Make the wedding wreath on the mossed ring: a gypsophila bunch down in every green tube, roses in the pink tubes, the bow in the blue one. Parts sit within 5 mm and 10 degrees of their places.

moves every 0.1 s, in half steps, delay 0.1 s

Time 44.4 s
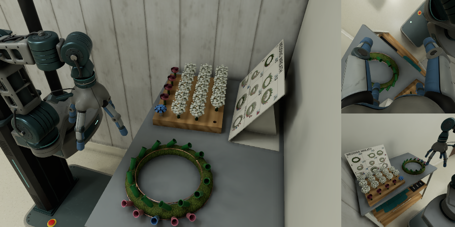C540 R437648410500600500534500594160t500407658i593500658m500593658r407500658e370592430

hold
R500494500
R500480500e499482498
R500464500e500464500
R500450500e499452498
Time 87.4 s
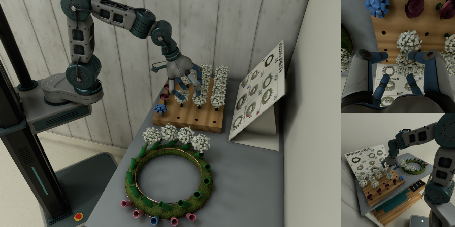C540 R516664477542591500575466557075t500453657i547500657m500547657r453500657e422578483

R518520515519506489500
R512520509514504491500
R506518504509502495500
R503512501
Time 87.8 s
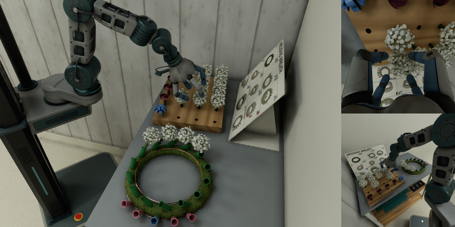C540 R520667481548587508574455549075t500453657i547500657m500547657r453500657e424578481

hold
hold
hold
R509514501499500498500t500504500i496500500m500495500r504500500
R517528505
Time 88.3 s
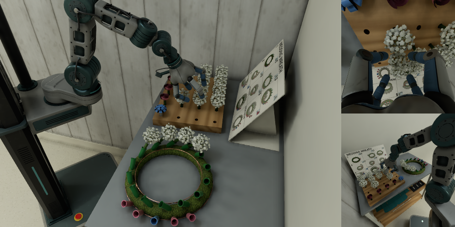C540 R520668481549587509574453548075t500453657i547500657m500547657r453500657e425578481

R521536505t500504500i496500500r504500500
R520532503t500504500i496500500m500495500r504500500
R513526502t500504500i496500500m500495500r504500500
R510516503t500504500i496500500r504500500
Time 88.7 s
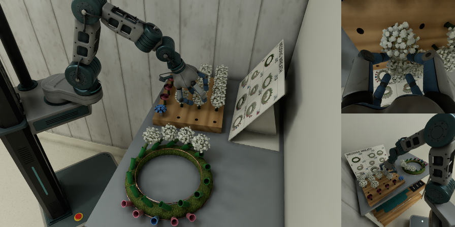C540 R524674482549587509574453548066t500458657i543500657m500543657r457500657e431580481

R505508502t500504500i496500500m500496500r504500500
Rt500504500i496500500m500496500r504500500
Rt500504500i496500500m500496500r504500500
Rt500504500i496500500m500496500r504500500
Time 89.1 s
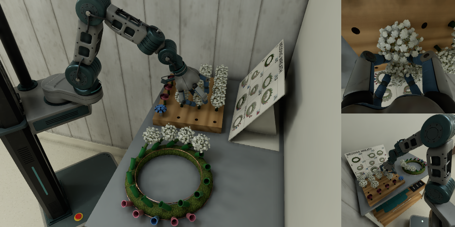C540 R526677482549586509574453548055t500463657i538500657m500537657r462500657e433581481

Rt500504500i496500500m500496500r504500500
R500498500t500499500i501500500m500501500r504500500
R500490500t500501500i499500500m500499500r499500500
R500480500t500506498i491500497m500490497r507500498
R500464500t500512496i481500493m500481493r516500494
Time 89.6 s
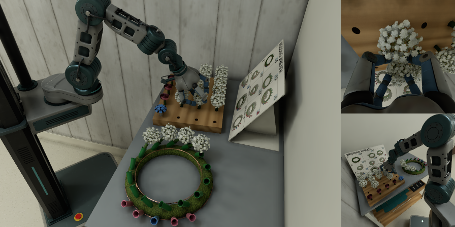C540 R525677482549586509574453548052t500465657i536500658m500536658r466500657e433581481

R495452498t500516494i476500490m500476490r523500490
R477452483498496507500i478500491r522500491
R458458466495490515500
R445466454491484522500
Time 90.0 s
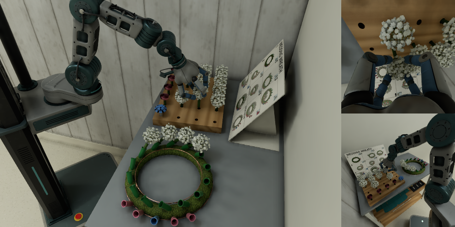C540 R523668481548587509574454549046t500468657i533500657m500533657r468500656e428579481

R439474450491480527500
R435482451489478529500
R432484448489476528500
R427484446488474526500
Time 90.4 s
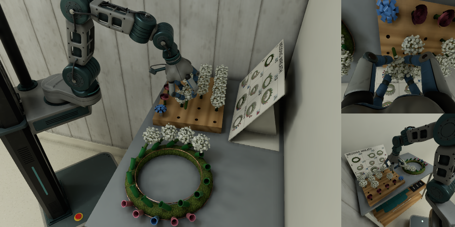C540 R511662471531595508573471562046t500468657i533500657m500533657r468500656e423578477

R424484443488474526500
R421486442487472524500
R420488440486470520500
R418492438485470518500
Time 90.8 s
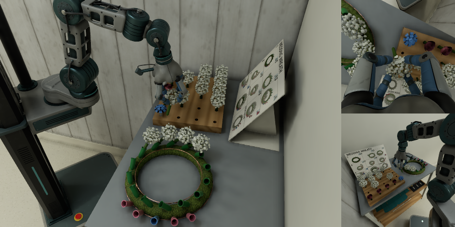C540 R495659459514599504563488577046t500468657i533500657m500533657r468500656e418578475

R418494438485470516500e459496487
R422500437484468514500
R425506434483468511500
R434516437479468508500
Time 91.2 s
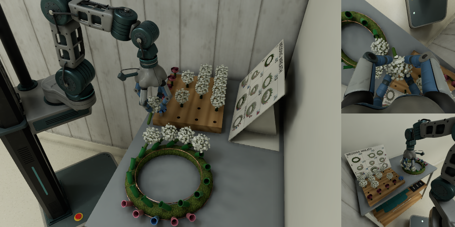C540 R480657448505600496548501588046t500468657i533500657m500533657r468500656e409577472

R446524439477470506500
R460530444478472504500
R477532453479476501500
R489532464480480499500
